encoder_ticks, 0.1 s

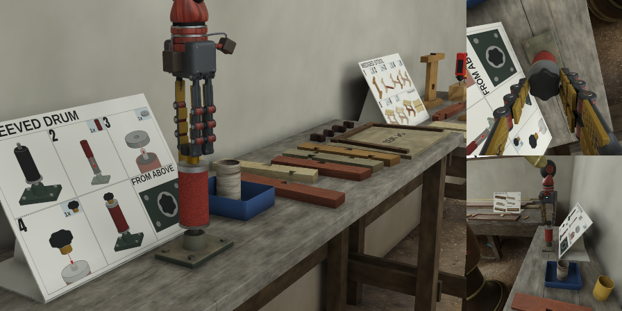R joints -25 33 25 73 0 49 -55, 645 290 213, 0 0 -100, -99 17 0, 44. Torso joints 311. Camera -155 1088 475, 64 -73 -25, -75 -66 -1
1762,2421,2333,2878,2050,2603,1420,44,311

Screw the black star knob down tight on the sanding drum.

1760,2422,2333,2877,2049,2605,1751,32,311
